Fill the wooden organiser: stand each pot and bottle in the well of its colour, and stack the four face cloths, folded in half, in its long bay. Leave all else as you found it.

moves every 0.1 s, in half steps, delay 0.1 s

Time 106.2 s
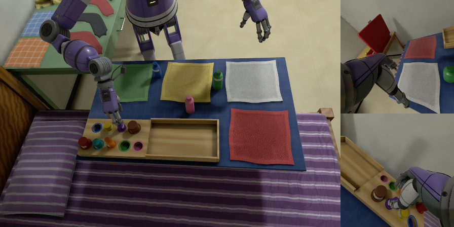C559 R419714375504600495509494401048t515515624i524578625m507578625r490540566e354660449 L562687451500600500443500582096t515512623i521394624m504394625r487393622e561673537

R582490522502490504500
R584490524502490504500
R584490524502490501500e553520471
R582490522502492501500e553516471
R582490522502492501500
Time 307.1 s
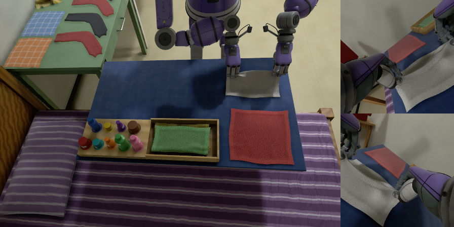C559 R545726429500600491497491400002t516544622i520561625m504561625r487555621e470687455 L591725425499600490513510599000t519457622i525443625m504446624r487448622e639664513

R486456475492500501500m501490496r500499500e491482481 L485456472492500501500i494519492m500507496
R477464474493500500500 L477464474492500501500m500508496
R466476478496500499500t502523488 L465474477r500501500
R456482478497500500500i498481492 L454480479497500500500i500521492
R448490480 L446488479
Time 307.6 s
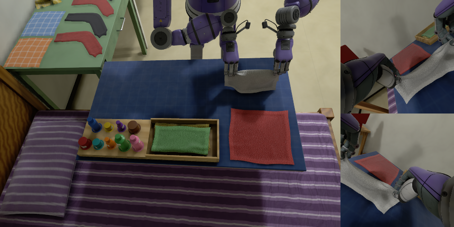C559 R539714422499599484497484401002t517544622i522561626m505561625r487555621e465683450 L586714418498599484513516598000t516456622i519441626m503447624r487449622e639667507

R442494481e442482502 L444494482i498521491
R440494481e438480504 L441494482t500473486
R440494481e438480507 L440494481r500501500
R440496481e440480511 L440496481i500522491
R441496482e442478515 L442494481
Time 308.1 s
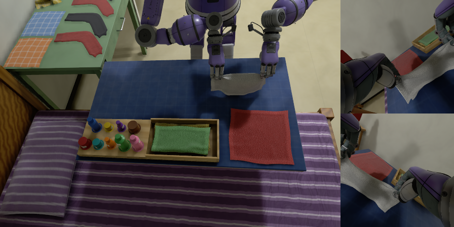C559 R522712416499599483497483401002t517544622i520561625m505560625r487555621e446677452 L568712412498598483513517598000t517456623i518442626m503448623r487450622e626684493

R442494481e444476516 L442494481
R442494481e444474519 L441494482i493520491m501506497
R440494481e445472522 L440496481m501506498
R440494481e446470523 L440496481i491519492
R442498481e451470524 L442496481
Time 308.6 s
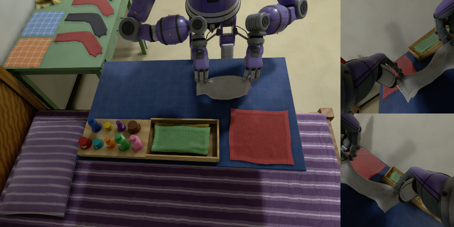C559 R507710411499599483497483401002t517544622i520561625m505560625r487555621e433671457 L553710407498598483513517598000t523457623i530444626m504450623r487451622e613693484

R442498481e452470525 L442496481t497472486r500501500
R442500478m500490496e454470526 L442500478m501505497
R442502478e460470525 L442502478502500501500
R440500477 L442500478
R443502476503500500500i500480492 L443502476
